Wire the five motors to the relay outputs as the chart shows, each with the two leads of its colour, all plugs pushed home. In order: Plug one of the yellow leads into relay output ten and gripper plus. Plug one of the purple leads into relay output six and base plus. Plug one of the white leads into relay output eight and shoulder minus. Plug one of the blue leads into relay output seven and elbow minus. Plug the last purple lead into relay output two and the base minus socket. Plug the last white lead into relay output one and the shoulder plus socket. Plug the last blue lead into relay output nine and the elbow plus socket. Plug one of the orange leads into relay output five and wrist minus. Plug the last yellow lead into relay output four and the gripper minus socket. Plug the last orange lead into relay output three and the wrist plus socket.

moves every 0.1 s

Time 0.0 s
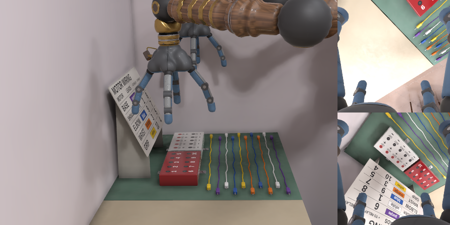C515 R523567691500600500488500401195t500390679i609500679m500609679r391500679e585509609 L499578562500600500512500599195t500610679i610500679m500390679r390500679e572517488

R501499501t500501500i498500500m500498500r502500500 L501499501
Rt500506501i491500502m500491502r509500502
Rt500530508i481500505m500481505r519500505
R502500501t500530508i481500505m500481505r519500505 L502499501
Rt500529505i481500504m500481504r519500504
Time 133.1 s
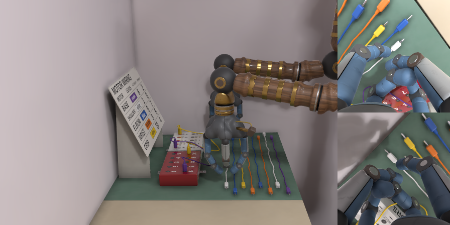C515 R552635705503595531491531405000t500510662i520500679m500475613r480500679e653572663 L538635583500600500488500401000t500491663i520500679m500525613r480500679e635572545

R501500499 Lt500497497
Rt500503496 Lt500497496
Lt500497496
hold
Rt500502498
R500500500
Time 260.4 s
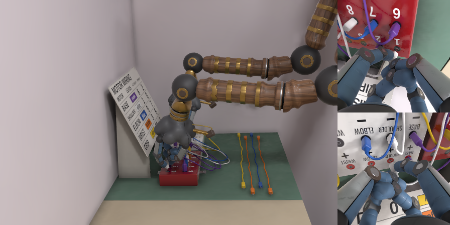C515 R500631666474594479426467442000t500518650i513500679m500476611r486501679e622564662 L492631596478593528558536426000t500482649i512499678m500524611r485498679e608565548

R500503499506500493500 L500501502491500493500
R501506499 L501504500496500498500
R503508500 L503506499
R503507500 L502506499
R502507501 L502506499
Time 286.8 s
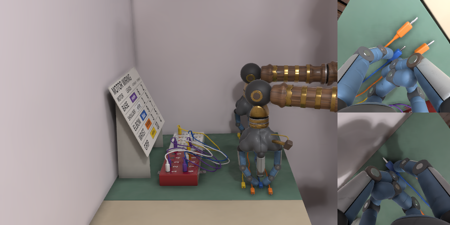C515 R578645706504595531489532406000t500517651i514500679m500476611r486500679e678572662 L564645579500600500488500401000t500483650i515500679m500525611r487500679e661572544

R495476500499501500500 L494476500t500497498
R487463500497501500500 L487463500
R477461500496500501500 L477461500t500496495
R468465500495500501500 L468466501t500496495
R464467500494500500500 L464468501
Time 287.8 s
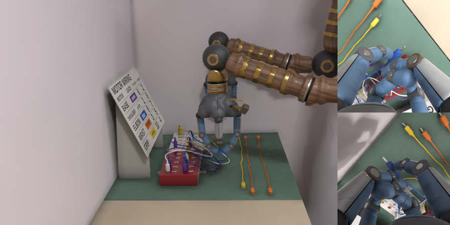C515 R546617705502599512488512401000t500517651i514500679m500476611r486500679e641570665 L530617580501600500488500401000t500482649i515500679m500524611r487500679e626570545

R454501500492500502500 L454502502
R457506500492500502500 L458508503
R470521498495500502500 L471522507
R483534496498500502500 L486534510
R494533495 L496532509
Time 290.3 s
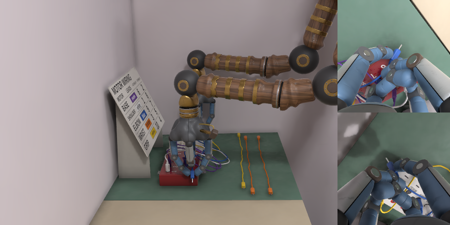C515 R525634703499600500487500401000t500517651i514500679m500476611r486500679e624565668 L511634585500600500488500401000t500482649i515500679m500524611r487501679e609565547

R503460485493511504500 L507460513509489502500
R503459483491513505500 L509458516511487503500
R501463482490514505500 L508462517511487502500
R495473483489514505500 L505474519511486502500
R488485484489513505500 L502487521511486502500
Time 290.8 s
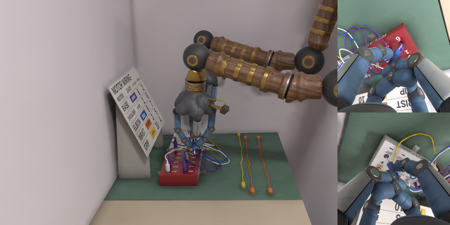C515 R525615695489599487467484407000t500517651i514500679m500476611r486500679e628567667 L513615593493598516509516402000t500482649i515500679m500525611r487501679e615567547

R483494485490513505500 L501495523511487502500
R481497484490513505500 L499498524511487502500
R481499483490513506500 L500500525511486503500
R481500484491514506500 L501500525511486503500
R481499484491514506500 L502500524511487503500
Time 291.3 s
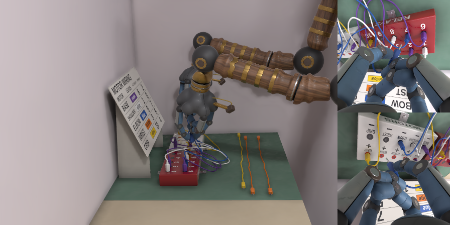C515 R513613684474593473446462425000t500517651i514500679m500475611r486500679e628567666 L512613608481592533535538414000t500482649i515500679m500524611r487501679e621569548

R481499483490513507500 L501501524511487504500
R482502485490514507500 L501502523511487504500
R484506486491513506500 L501506521511487503500
R488518488494509505500 L501518517508491502500
R492529492497506503500 L501529512505495502500
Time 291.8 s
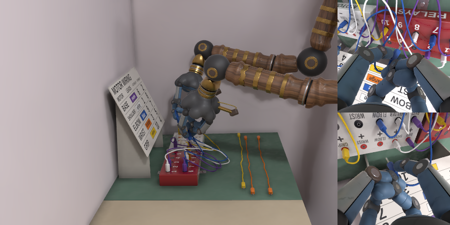C515 R503617676458584466435446446000t500517651i514500679m500476611r486500679e630568664 L511617621468584543550554432000t500482649i515500679m500525611r487501679e629571548

R496531496 L501531506
R499524498 L501525501
R502513499 L502514499
hold
R502499500
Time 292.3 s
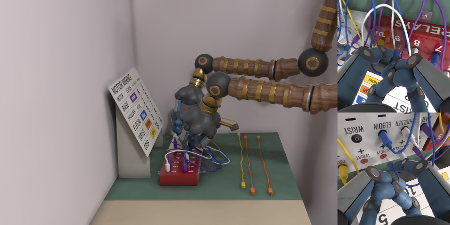C515 R502628675457583466434445449000t500517651i514500679m500476611r486500679e631568664 L511628623466583544551556434000t500483649i515500679m500524611r487501679e630571548

hold
L500499499
L500495499
L500491501
L496493511
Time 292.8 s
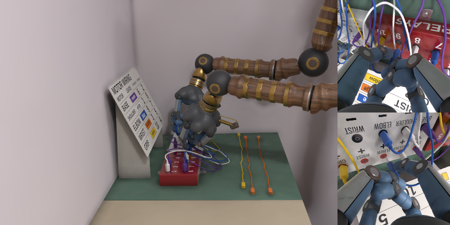C515 R502628675457583466434445449000t500517651i514500679m500475611r486500679e631568664 L511626623466583544551556434000t500482649i515500679m500524611r487501679e630571548

L493498519
L495504513
L499507502
L500505490
L499501482
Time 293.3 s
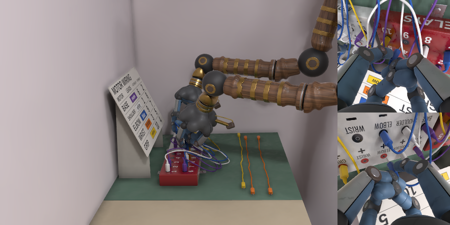C515 R502628675457583466434445449000t500517651i514500679m500476611r486500679e631568664 L508628627466583544551556434000t500482649i515500679m500525611r487501679e626570549

L499499482
L499499487
L500500496
L501501503
L502500511
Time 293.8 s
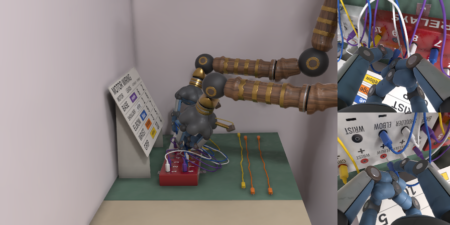C515 R502628675456583466434445449000t500517651i514500679m500476611r486500679e631568664 L508628622466583544551556434000t500482649i515500679m500524611r487500679e628570548

L503499515
L503498510
L502499503
hold
hold
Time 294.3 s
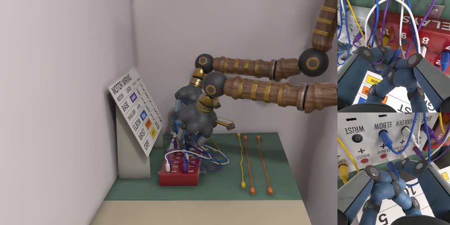C515 R502628675456583466434445449000t500517651i514500679m500475611r486500679e631568664 L509628627466583544551556434000t500482649i515500679m500525611r487501679e626570549

L499501498
L498502499
L499501505
L502500512
L503499513
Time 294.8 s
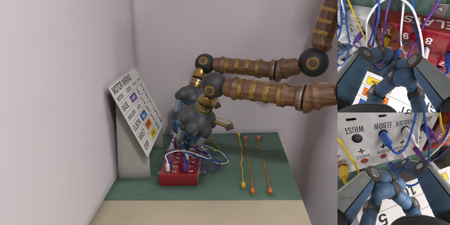C515 R502628675456583466434445449000t500517651i514500679m500476611r486500679e631568664 L508629628466583544551556434000t500483649i515500679m500525611r487501679e625570550

L503499509
L502498503
L501498497i498499499
L499498489r506500497
L498498484
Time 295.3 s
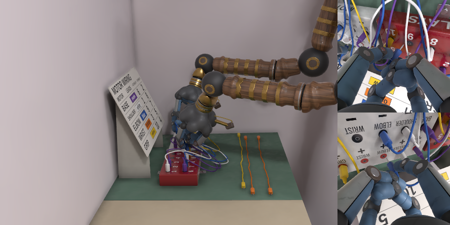C515 R502628675456583466434445449000t500517651i514500679m500476611r486500679e631568664 L508629629466583544551556434000t500482649i515500679m500524611r487501679e625570550

L500499488t500497497r505500498
L501499495i496500498r504500498
Lt500497497
hold
hold
